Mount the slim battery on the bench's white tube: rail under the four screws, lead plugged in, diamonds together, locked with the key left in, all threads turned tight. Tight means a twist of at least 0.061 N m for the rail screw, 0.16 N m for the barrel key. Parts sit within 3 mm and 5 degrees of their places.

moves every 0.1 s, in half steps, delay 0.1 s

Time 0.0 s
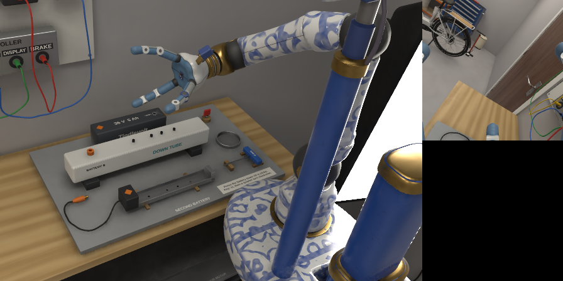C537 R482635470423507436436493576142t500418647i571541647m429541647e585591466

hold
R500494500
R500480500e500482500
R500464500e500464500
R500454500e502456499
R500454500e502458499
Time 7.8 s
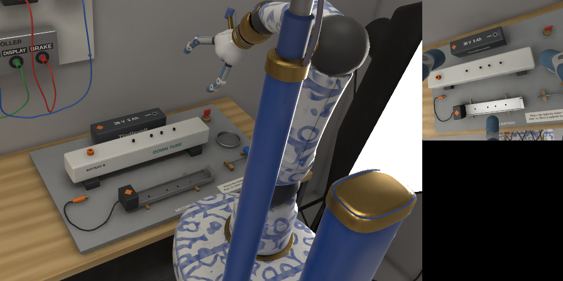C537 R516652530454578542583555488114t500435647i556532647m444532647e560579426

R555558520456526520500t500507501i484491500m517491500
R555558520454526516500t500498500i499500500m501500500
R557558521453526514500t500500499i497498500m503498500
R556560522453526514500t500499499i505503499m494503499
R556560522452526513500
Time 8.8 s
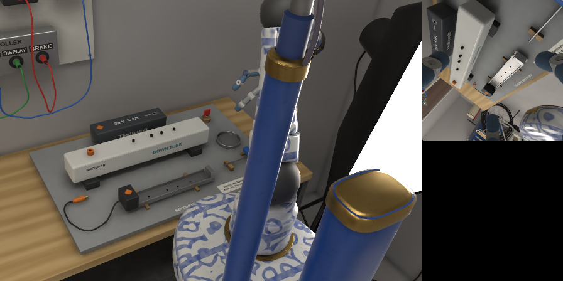C537 R547685541442582494543524413105t500439647i552530646m447530646e547590481

R555560520451524498500
R552560519451524495500
R546562518457522492500
R540564514461518492500
R527568508469514494500
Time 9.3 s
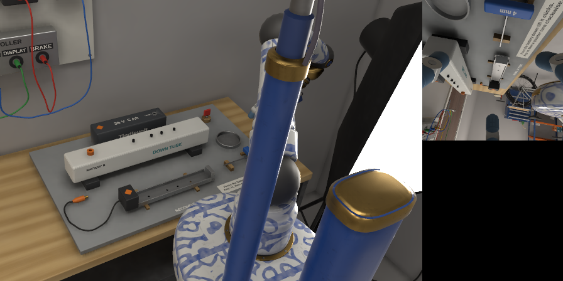C537 R561702545442576471522480405105t500439647i552530646m447530646e553613505

R513570502479510495500
R501560497489506497500
R494550494
R493536495
R494522497
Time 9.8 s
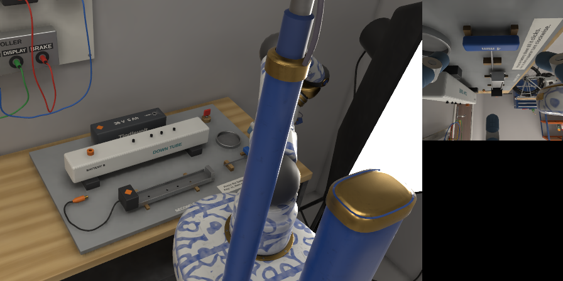C537 R563719545442573464515466407105t500439647i552530646m447530646e557629514

R496510497
hold
R500500500
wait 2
R496504497
R493508495
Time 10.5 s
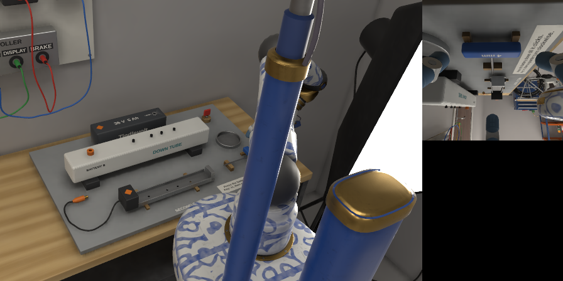C537 R562720545442573464515466407105t500439647i552530646m447530646e556630515

R484516493499498498500
R481522490
R478526489500498500500
R480524488500496500500
R486518492
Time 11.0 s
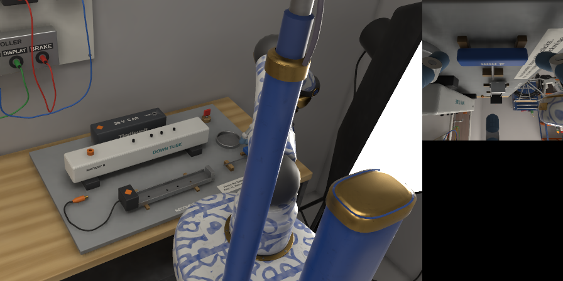C537 R557727542443573462517465408105t500439647i552530646m447530646e553631515

R491510496
R495504498
hold
hold
Rt500506500i497498500m503498500
Rt500512500i492496500m508496500
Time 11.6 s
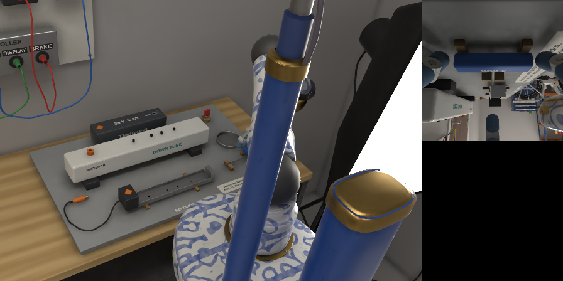C537 R555728541443573462517465408105t500439647i552530646m447530646e552631515

Rt500513500i489494500m511494500
Rt500501500i496498500m504498500
Rt500509499i484490499m514492499
Rt500521496i472481494m526485494
Rt500528495i467478491m531482491
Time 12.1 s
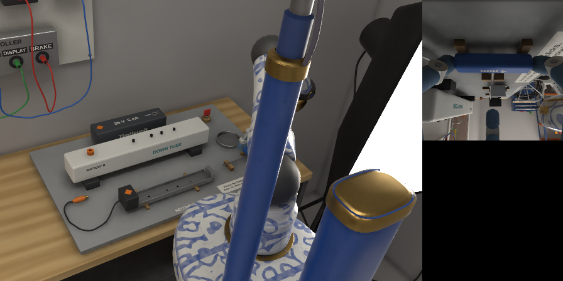C537 R556728541443573462517465408082t500448647i543528647m462522646e552631515

Rt500527495i472475491m521488493
Rt500536491i470467487m516491493
Ri474463486m508495496
Rt500534491i475461486m504497499
hold
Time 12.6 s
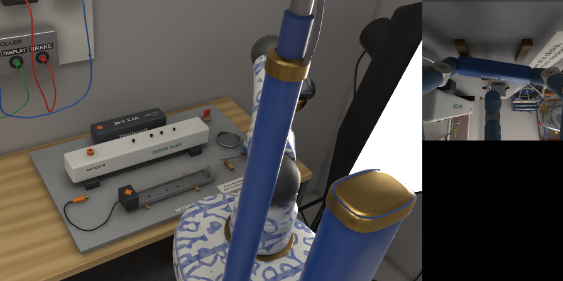C537 R556728541443573462517465408055t500452646i533534646m491505636e552631515

Ri477459486m499501501
hold
R500492500i478458486
R500482500
R499470498501498502500i479457486m501500500
R495458498504498503500
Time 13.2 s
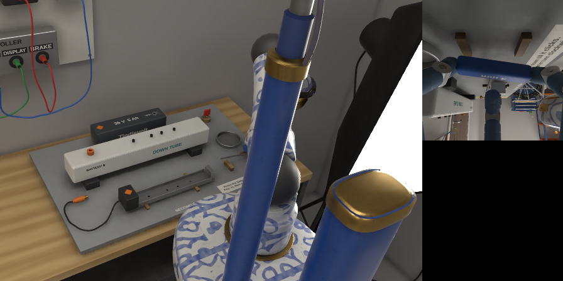C537 R555725541443573462517466408055t500451646i534533646m491505637e552630515

R485452497510494506500i480457486
R473452492518488508500
R458458491527480512500i480456486
R449464490535474517500
R443468488539472517500
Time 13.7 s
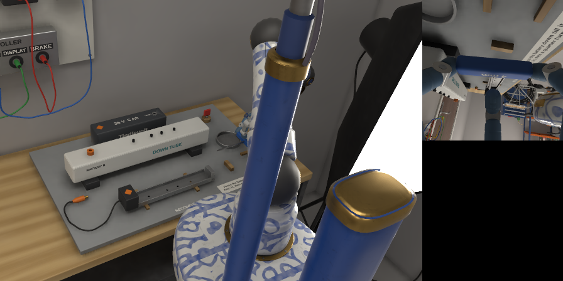C537 R546713540441575470533488406056t500451646i540530646m492505637e548615506

R440470487543472515500e479446457
R438470486543472515500
R438470486543472515500
R440472487543472513500t499533491i472461486
R439472485544470510500
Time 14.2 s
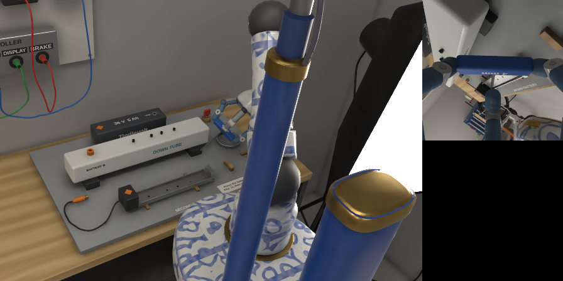C537 R531705537437576483554527420057t500451646i543529646m492505637e544603496

R439470485543470508500
R440470487545472507500
R439470488547472506500
R438470486546470504500
R439470485545470503500
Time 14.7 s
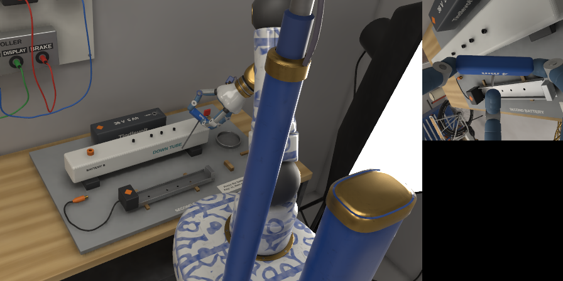C537 R514698533435576499569558457057t500451646i543529646m492505637e543591482

R439470485544472501500
R440470487546474500500
R439472488546472497500
R440472487545472495500
R438470486545472495500
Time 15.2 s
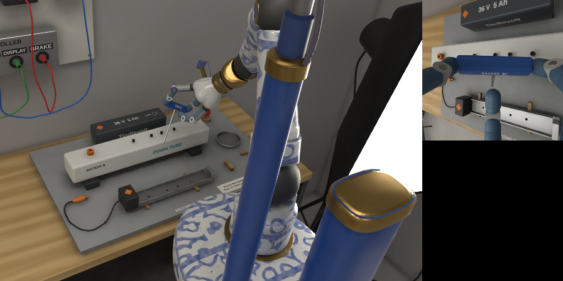C537 R495689530434574515575565510057t500451646i543529646m492505637e542583465

R438470486547472494500
R439472485546474493500
R442478486543476490500
R446484489541478491500
R457496492533482493500t499533491i473461487
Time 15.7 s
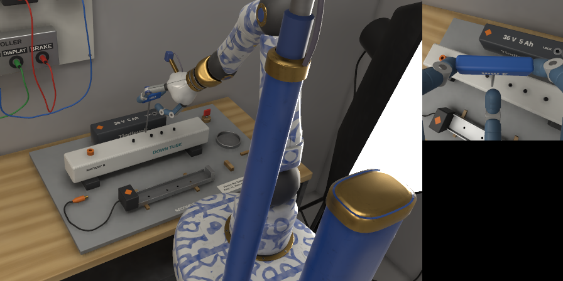C537 R479682527434569529572546552057t500451646i543529646m492505637e542580456

R471508493522486495500
R485514497512492498500
R495516498506498499500
R500510500
hold
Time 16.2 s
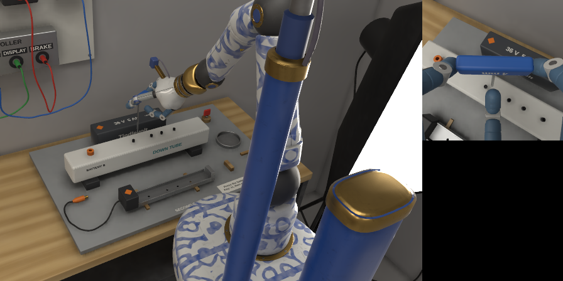C537 R475685526434568533569537562057t500451646i543529646m492505637e540581457

hold
hold
R498504496
R496508493500498500500
R492512490500496500500
R491514489501496502500
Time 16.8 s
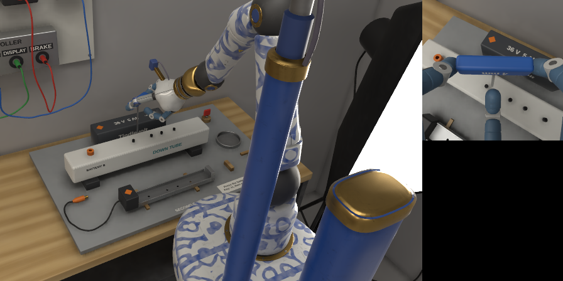C537 R474687525434568533569537562057t500451646i543529646m492505637e539582458

R492514490
R493512492500498500500
R497510495
R499510498
R500508500
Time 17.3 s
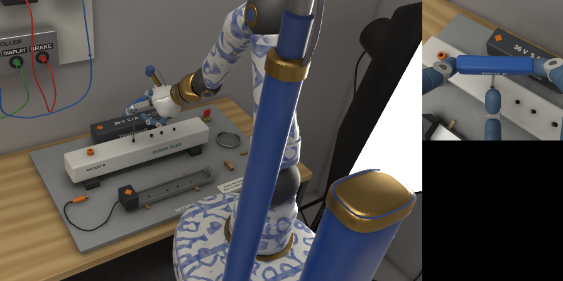C537 R472690523433567532567537564057t500451646i543529646m492505637e537583461

R500508500
R500506500
R500504500
hold
R500504500
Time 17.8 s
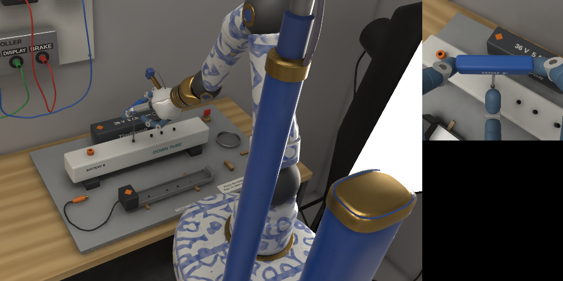C537 R472691523433567532567537564058t500451646i545528647m492505637e536583462

hold
hold
R502504504502492499500
R501504506502482499500
R503502510499470498500
R502502512499460498500
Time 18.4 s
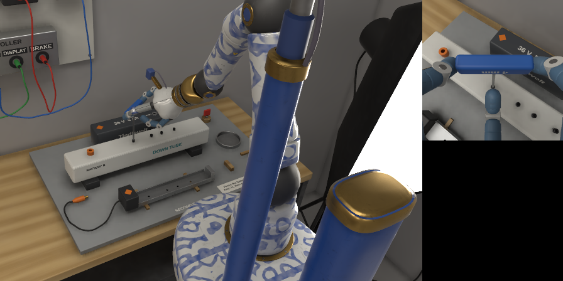C537 R472691523430567526561537570058t500451646i545528647m492505637e536583463

R502504512500456500500
R502504512500456500500
R500504512499454498500
R498504513499454498500
R498504513499454498500
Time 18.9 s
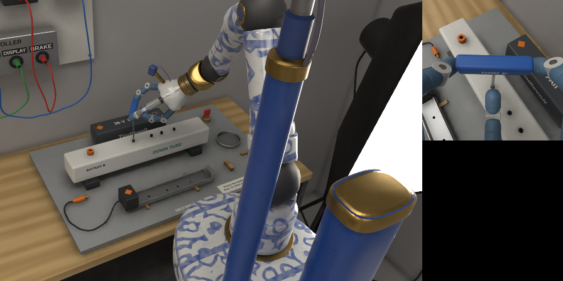C537 R473691525426567496529537588058t500451646i544528646m492505637e535588474

R497504511499454498500t499534491i473462487
R497504511500454500500
R495504512500454500500
R495504512500456500500
R494504510500458500500
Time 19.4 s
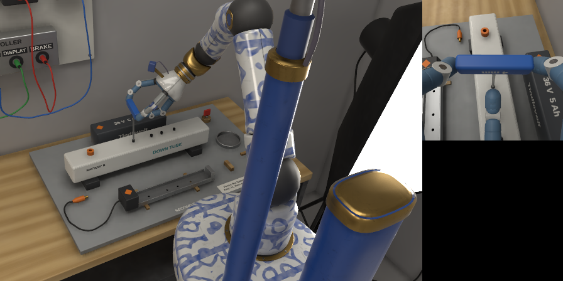C537 R472691527434566466490537592058t500451646i545528646m492505637e531597487

R495504507502466499500
R496502505502476499500
R496502502500486500500
R496504502
R498504501502500499500
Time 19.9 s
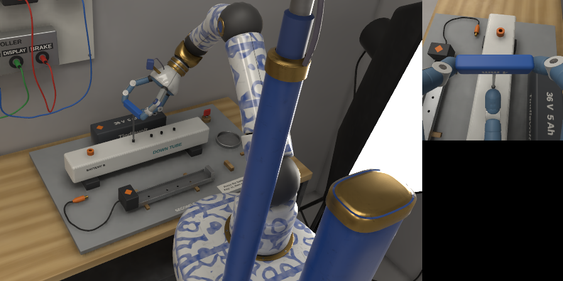C537 R472692528443566451468538587058t500451646i545528646m492505637e528605494

hold
hold
R500502500500504500500
R500500500502508499500
R499496498502510499500
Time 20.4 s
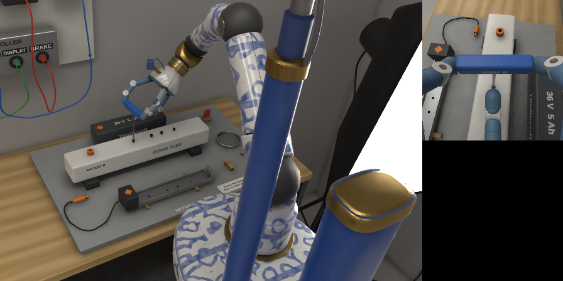C537 R472691528442567453471537588058t500451646i545528646m492505637e528604493

R499492498500508500500
R500490500
R503490501502504499500
R506492499502512499500
R510494497501522502500
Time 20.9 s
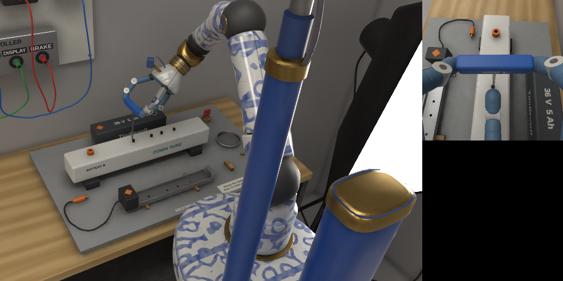C537 R472689528439567458478537590058t500451646i545528646m492505637e530601490

R516494496501538502500
R522492495500552500500e521454447
R526492493500558500500
R521492493500558500500
R519492494500558500500
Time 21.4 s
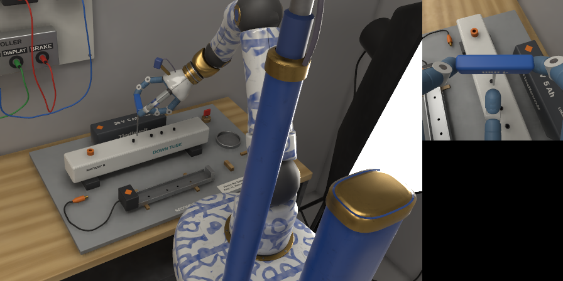C537 R476688527427567486516537591058t500451646i545528646m492505637e535592480

R517492493500558500500
R516492491499558498500
R514492492499554498500
R511494494502542499500
R508496498502528499500
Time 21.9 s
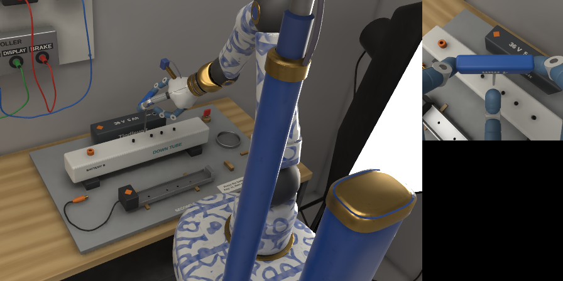C537 R481686527431567527563537568058t500451646i545528646m492505637e541582460

R504498500500514500500
hold
hold
R501502502500502500500
R505506504
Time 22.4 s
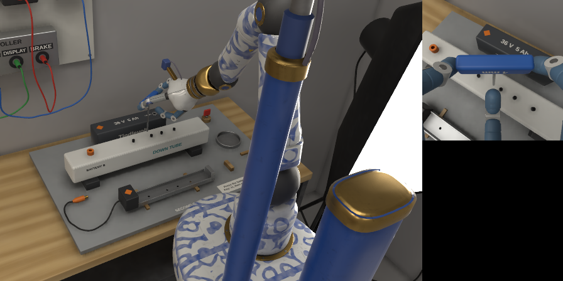C537 R482686527433567532568537564058t500451646i545528646m492505637e542581458

R508510510497502499500
R510512515496504500500
R509512513497504499500
R508512510497504499500
R504510507
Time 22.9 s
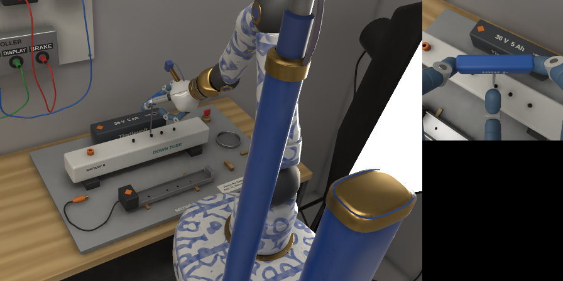C537 R484689530434568532570538561058t500451646i545528646m492505637e540582462

R502508504
R500506500
R500506500
R500506500
R500504500
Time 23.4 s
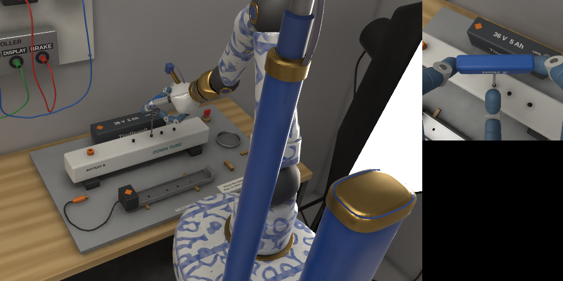C537 R484691530434568532570539560058t500452646i546528646m492505637e540583463

R500502500
hold
hold
R501500502500492500500
R500500504500484500500
R501500506500476500500
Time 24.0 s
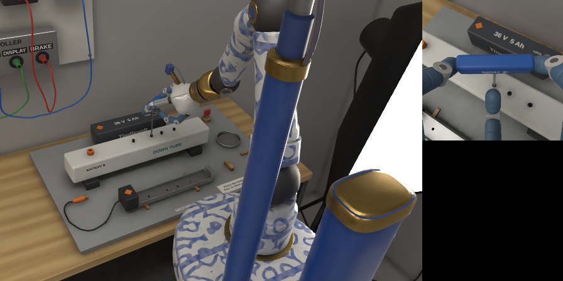C537 R484691530434568531568538562058t500452646i546528646m492505637e540583465

R502500508500472500500
R502500508500470500500t499533491i470463487
R502500508498468501500
R501500511498462501500
R500500512500456500500
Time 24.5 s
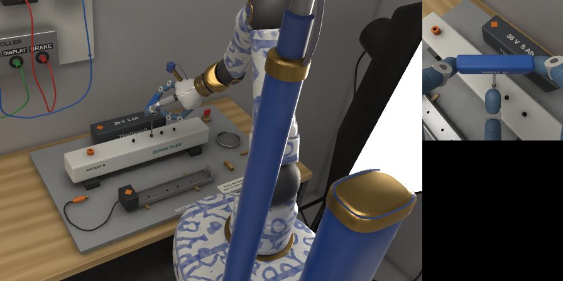C537 R485691532427568510547539579058t500451647i545528646m492505637e539588474

R500500512500450500500
R499500514498446501500
R497500515498444501500
R496500514498444501500
R495500512500448500500
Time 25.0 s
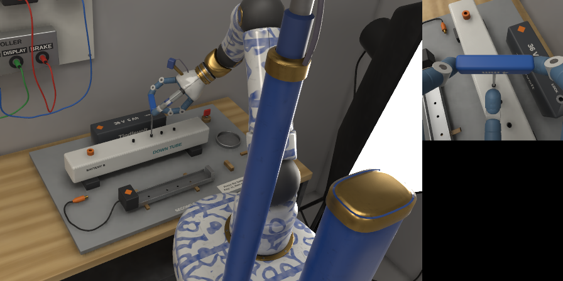C537 R485691534430568479510539592058t500451646i545528646m492505637e536595486

R494500510500456500500
R496496505498474501500
R498494501
R499490498
R502486499500502500500
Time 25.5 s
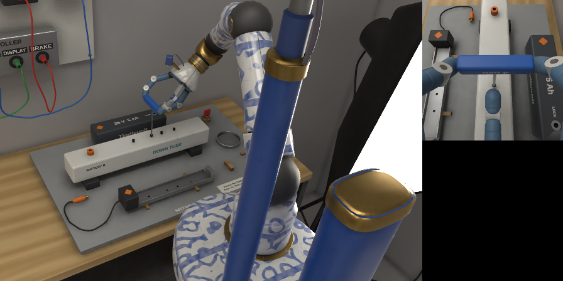C537 R484691536440568458480539590058t500452646i545528646m492505637e534604495

R505490502500512500500
R510494501500522500500
R516494500500538500500
R520492503500550500500
R522492502500556500500
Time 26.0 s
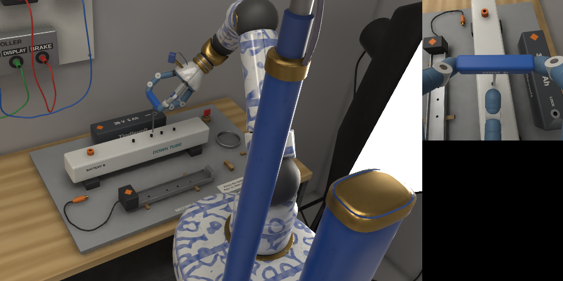C537 R486689536432568472501539592058t500452646i546528646m492505637e537596488

R522494502500558500500
R521492500502558499500
R518492499502558499500
R514492501500556500500
R513492502500554500500
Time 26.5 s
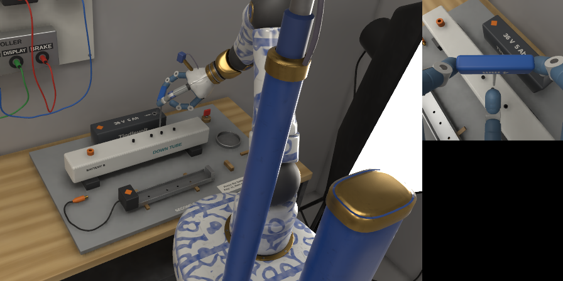C537 R492687538427568512549539578058t500452646i546528646m492505637e542586472

R510494501499542498500
R506496499499528498500
R503498501500514500500
hold
hold
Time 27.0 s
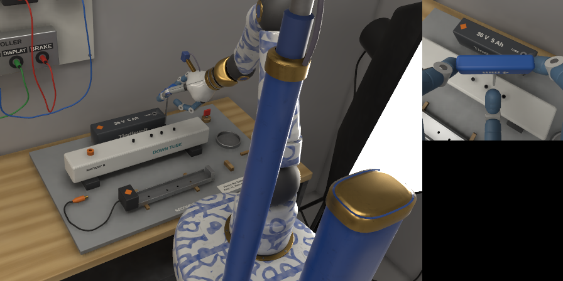C537 R494686539434568532570539560058t500452646i546528646m492505637e543583465

hold
hold
R498502496
R496506493
R494510489
R492512486502498499500
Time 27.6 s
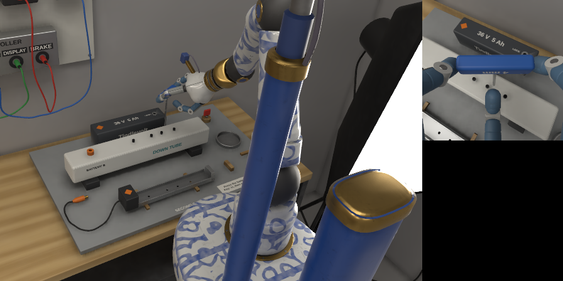C537 R493687538434568532570539560058t500452646i546528646m492505637e543583465

R494514485
R494512489
R495510496
R498508496
R499508498
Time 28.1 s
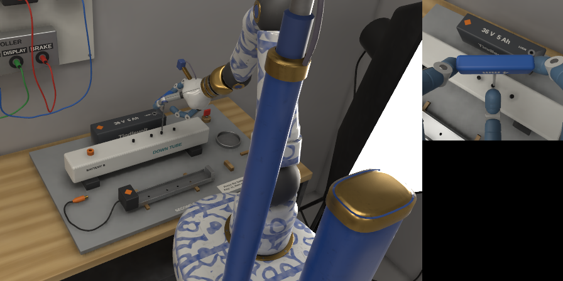C537 R492690535434568532569538561058t500452646i546528646m492505637e542583466

R500508500
R500506500
hold
R500502500
hold
hold
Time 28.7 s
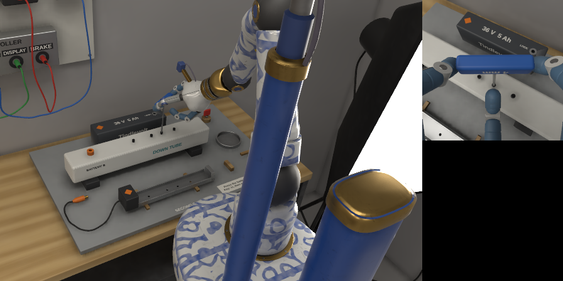C537 R492691535434568532569538561058t500452646i546528646m492505637e542584467

R501500502500492500500t499533491i469462486
R502500504500484500500
R502500508500476500500
R502500508500470500500e490516531
R502500508500470500500
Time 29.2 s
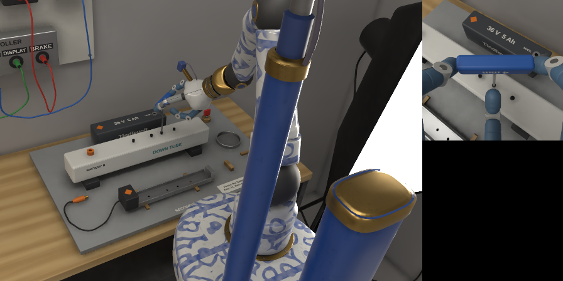C537 R492691536430568522560539570058t500452646i545528646m492505637e541586472

R500500509500468500500
R501500511500462500500
R500500512500456500500
R499500514498450501500
R499500514498446501500
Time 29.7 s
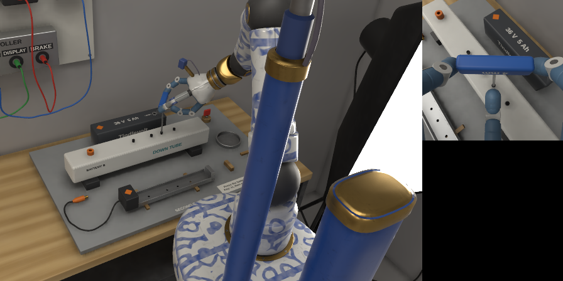C537 R492691538426568497532538587058t500452647i544529646m492505637e539593483

R496500514500444500500
R496500514500446500500
R495500512498450501500
R494500510500456500500
R496496505500472500500
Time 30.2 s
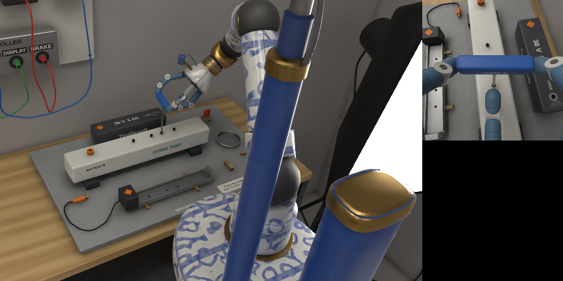C537 R492691540437568462487539591058t500452646i545528646m492505637e536605497

R496494502
R500490500
R502486499500504500500
R505490502500512500500
R510494501500522500500
